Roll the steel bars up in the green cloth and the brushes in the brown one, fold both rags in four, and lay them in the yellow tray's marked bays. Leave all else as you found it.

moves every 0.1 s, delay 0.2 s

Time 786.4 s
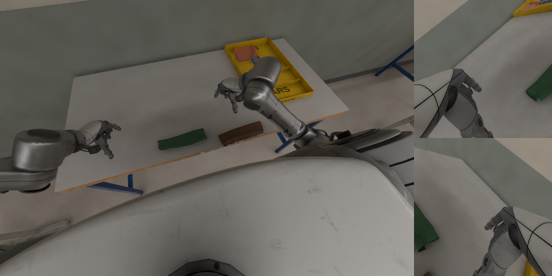C564 R519623352497600498436500577067t509494634i516608636m507547581r489544572e596625297 L410625306504600500510500400066t509506634i517394635m506453580r489457571e351520248

R480515484499511501500t500512501i500488501m500500498r500500498 L526513509500495499500t501497500i500503500
R478516483499512501500t500501500i500501500m500500499r500499500 L528514509500495499500t501497500e512525540
R478517482499512500500t500500499i500500499m500500501 L529515509500494499500t500497500i500505500m500500499e510535534
R477518481499512500500t500507500i501493500m500500499r500500499 L529514509500494499500t500501500i499500500m500501500e510540529
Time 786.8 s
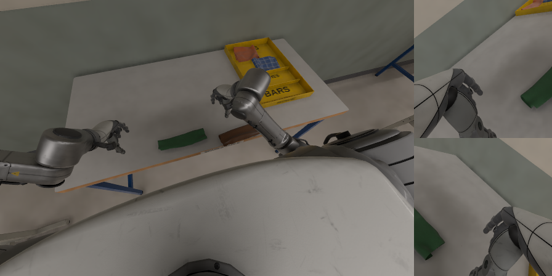C564 R511628346495600497448500585047t511507635i516595636m507547580r489544571e585633291 L419630310505600500516500401053t511497634i517402636m506453580r489457571e356526265

R477518482500512501500t500499500i500502500m500500501r500501500 L529515509500495499500t500499500i499500500e510540526
R477518483500511501500i500501500e485508490 L528516509500495499500i500498500e515536528
R479520485499509500500m500500501r500500501e479509482 L526518509500496500500t500499500
R482523489499507500500e481508478 L523520508500497500500m500499500
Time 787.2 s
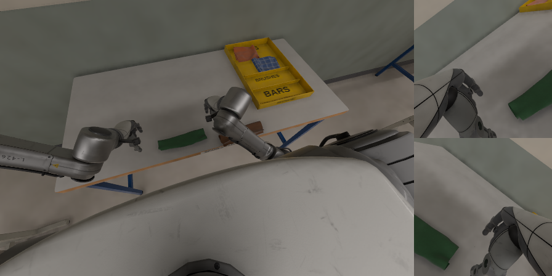C564 R501636339494600497464501593046t512509634i516595636m507547580r489544571e575638284 L431636314507600500524498403051t511496634i516403636m506453580r489457571e360541277

R485526491 L518524505501498500500
R488526494500502500500 L514525503
R490522495 L511521502
R493515497 L508515501
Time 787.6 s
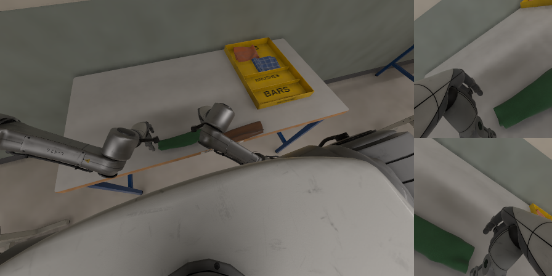C564 R494646335494600496472502596050t511505634i516596636m507547580r489544571e570641276 L439646317507600500528498404051t511495634i516403636m506453580r489457571e367553286

R497509498 L504509500
hold
L501500499
hold
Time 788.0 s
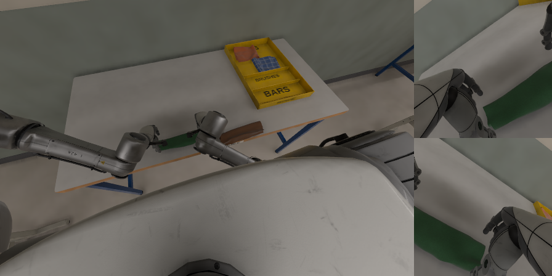C564 R491652334494600496472502596050t511505634i516596636m507547580r489544571e570641274 L442652318507600501528499404051t511495634i516403636m506453580r489457571e369558287

hold
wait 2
L499499499
hold
hold
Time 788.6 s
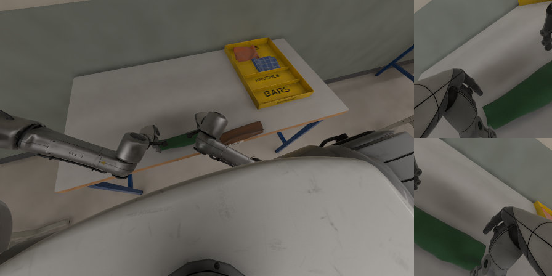C564 R491652334494600496472502596050t511505634i516596636m507547580r489544571e570641274 L441652318507600501528499404051t511495634i516403636m506453580r489457571e369558287

hold
R501501499 L501501499
R501504499 L501504499
R500507499501500501500 L501507499e504504503
R500510499 L501509500
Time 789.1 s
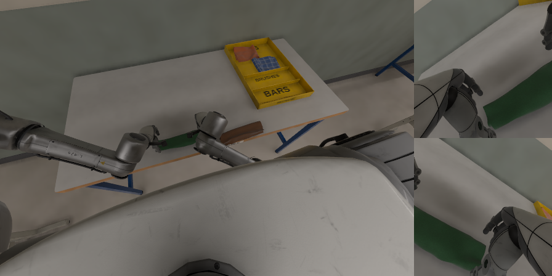C564 R491653334494600496472502596050t511505634i516596636m507547580r489544571e570641274 L441653318507600501528499404051t511495634i516403636m506453580r489457571e369559287

R501511499 L502511500501500500500
R501512499501500500500 L502512499e499517494
R501512499 L501512499e498520491
R500511499 L500511499e498518491
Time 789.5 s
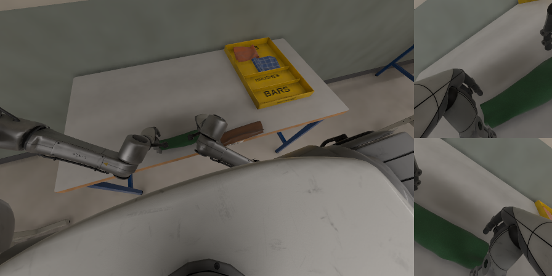C564 R491657334493600497472501596050t511505634i516596636m507547580r489544571e572641271 L442657318507600501528499404051t511495634i516403636m506453580r489457571e370563286

R500508499 L500508499501500500500e500512495
R501505499 L501505499
R501502499
hold
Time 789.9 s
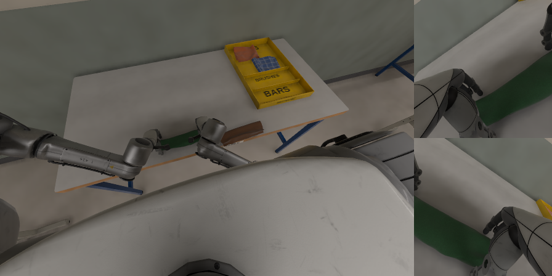C564 R491661334494600498472501596050t511505634i516596636m507547580r489544571e574641270 L442661318507600502528500404051t511495634i516403636m506453580r489457571e369568284

hold
Li500501500
R500500500t501503500i500496500 L500500500t501497500i500504500
Li500505500
Lt501497500i500505500
Rt501503500i500496500 Lt501497500i500505500
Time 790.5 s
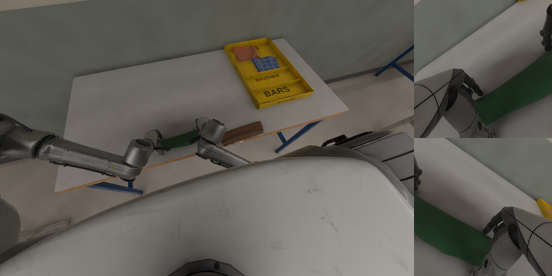C564 R491662334493600498472500596048t511507634i516594636m507547580r489544571e573641270 L442662318507600502528500404048t511494634i516405636m506453580r489457571e369569284

Rt501503500i500496500 Lt501497500i500505500
Ri500496500 Lt501497500i500505500
Rt501503500i500496500 Lt501497500i500505500
Ri500496500 Li500505500
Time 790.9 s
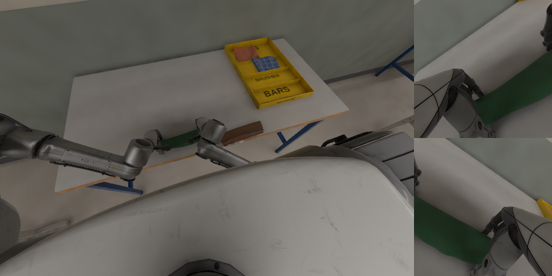C564 R491662334493600498472500596042t512510634i516589636m507547580r489544571e573641270 L442662318507600502528500404042t512490634i516412636m506453580r489457571e369569284

Ri500495500 Lt501498500i500505500
Rt501502500i500495500 Lt501498500i500505500
Ri500495500 Lt501497500i500505500
Rt501503500i500494500 Li500505500
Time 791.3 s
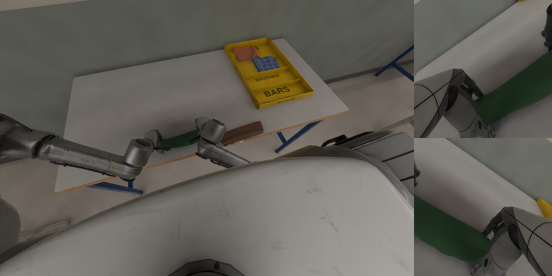C564 R491662334493600498472500596037t512512634i516584636m507547580r489544571e573641270 L442662318507600502528500404036t512487634i516417636m506453580r489457571e369569284

Ri500494500 Lt501497500i500505500
Rt501503500i500494500 Lt501496500i500505500
Rt501504500i500494500 Lt501496500i500505500
Rt501504500i500494500 Lt501496500i500506500
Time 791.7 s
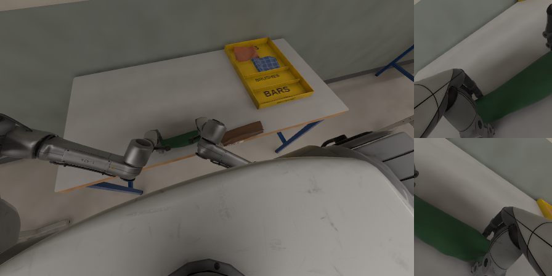C564 R491662334493600498472500596031t513515634i517578636m507547580r489544571e573641270 L442662318507600502528500404030t513484634i517423636m507453580r489457571e369569284

Rt501504500i500494499 Lt501496500i500506500
Rt501505500i500494499 Lt501495500i500506500
Rt501505500i500494500 Li500506499
Rt501505500i500496500 Lt501496500i500506499
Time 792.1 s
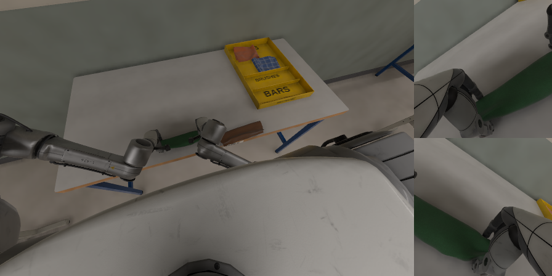C564 R491662334493600498472500596023t514520634i517571635m507547580r489544571e573641270 L442662318507600502528500404022t514479634i517429636m507453580r489457571e369569284

Rt501505500i500496500 Lt501496500i500506500
Rt501504500i501495500 Lt501496500
Rt501505500 Lt501496500i501504500
Ri500495500 Lt501496500i501506500
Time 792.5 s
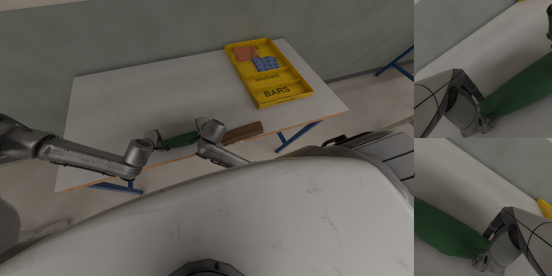C564 R491662334493600498472500596014t514526634i517565635m507547580r489544571e573641270 L442662319507600502528500404014t514474634i517436636m507453580r489457571e369569284

Rt501505500i500495500 Lt501495500i501506500
Rt501505500i500495500 Lt501495500i501506500
Rt501505500i501494500 Lt501495500i501507498
Rt501504500i501494499 Lt501495500i501508498
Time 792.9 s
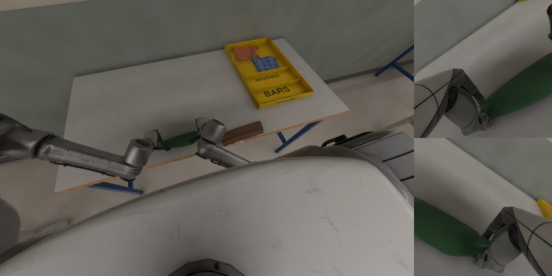C564 R491662334493600498472500596007t515530634i517560636m507547580r489544571e573641270 L442662319507600502528500404007t515470634i518440636m506453580r489457571e369568284

Rt501504500i501494499 Lt501494500
Rt501505500 Lt501494500
Rt501505500 Lt501494500
Rt501506500 Lt501497500i500501500
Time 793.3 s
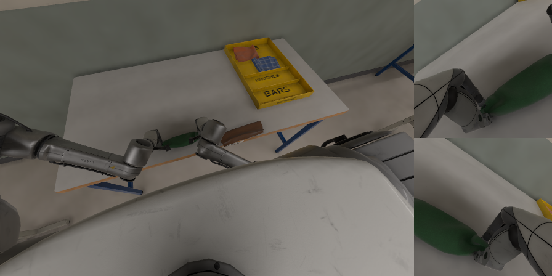C564 R491662334493600498472500596000t516534634i518554635m507547580r489544571e573641270 L442662318507600502528500404002t516467635i518446635m506453580r489457571e369568284

Rt501507500 Lt502481494i503517493m500500498r500500499
Rt501508499 Lt504466486i506532483m500500496r500500497
Rt502518494i503483493m500500498r500500499 Lt506454476i509541472
Rt504533485i506468482m500500496r500500497 Lt506454477m500500497r500500497
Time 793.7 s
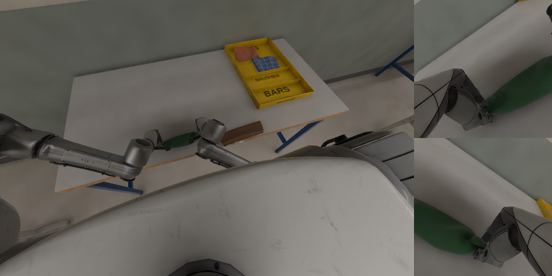C564 R491662334493600498472500596000t516537636i518554635m507547580r489544571e573641270 L442662318507600502528500404000t516465635i519448634m506453579r489456571e369568284

Rt506545475i509458471 Lt506455477m500500497r500500497
Rt506545476m500500497r500500497 Lt506455476m500500497r500500497
Rt506544476m500500497r500500497 Lt506455476i509540472m500500497r500500497
R500499500t506544476m500500497r500500497 L501500500t506455477m500500497r500499497
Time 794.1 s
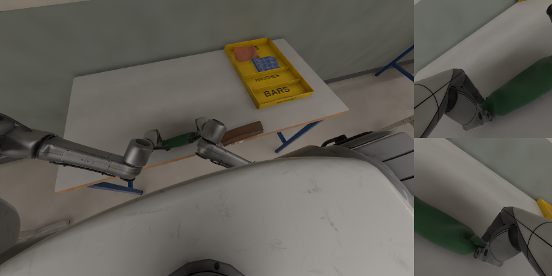C564 R491662334493600498472500596000t516538635i519553635m507547577r489544569e573641270 L442662319507600502528500404000t516464635i519448635m507452575r489456566e369568284

Rt506544476m500500497r500500497 Lt506455477m500500497r500499497
R500500501t506543476m500500497r500501497 L500500501t506455477m500500497r500499497
Rt506543476m500500497r500501497 Lt506455477m500500497
Rt506543476m500500497r500501497 Lt506455477m500499497r500499498
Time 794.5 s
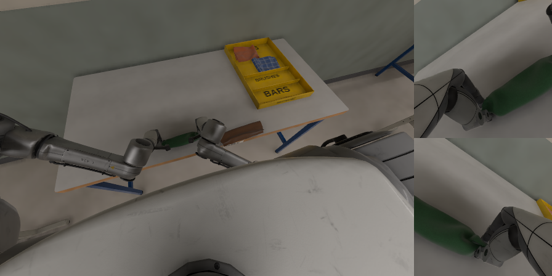C564 R491662334493600498472500596000t517538635i519553635m507547573r489544565e573641270 L442662319507600502528500404000t516464635i519448635m507452571r489455563e369568284

Rt506543476m500500497 Lt506455477
Rt506543477m500501498r500501498 Lt506455477r500498499
R500500501t506543477m500501498 L500500501t506455477
Rt506543477m500501499r500501499 Lt506455477
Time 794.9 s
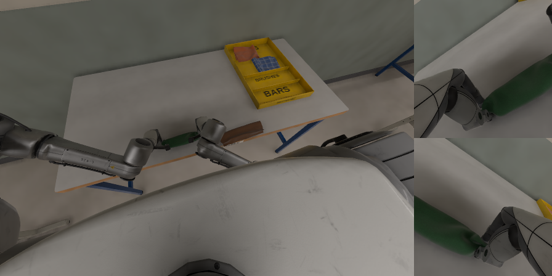C564 R491662335493600498472500596000t517538635i519553635m507547569r489545562e573641270 L442662319507600502528500404000t516464635i519448635m507451568r489454560e369568284

Rt506543477r499501499 L500501501t506455477
Rt506543477 Lt506455477
R500500501t506543477 Lt506455477
Rt506543477 L500500501t506455477
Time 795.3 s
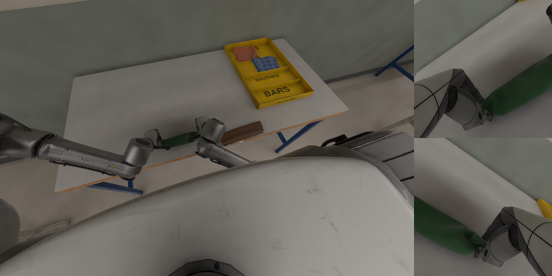C564 R491662335493600498472500596000t517538635i519553635m507548568r489546560e573641271 L441662319507600502528500404000t516464635i519448635m507451568r489453560e369568284

Rt506543477 Lt506455477
Rt506543477 Lt506455477
R500499500t506543477 L501501500t506455477
R500500501t506543477 Lt506455477
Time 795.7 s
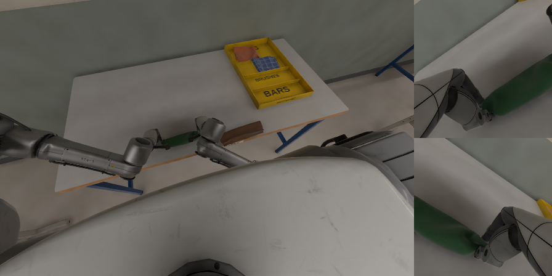C564 R491662335493600498472501596000t517538635i519553635m507548568r488546560e573641271 L441662320507600502528500404000t516464635i519448635m507451568r489453560e369568284

Rt506543477 Lt506455477
R501500500t506543477 Lt506455477
Rt506543477 Lt506455477
Rt506543477 Lt506455477
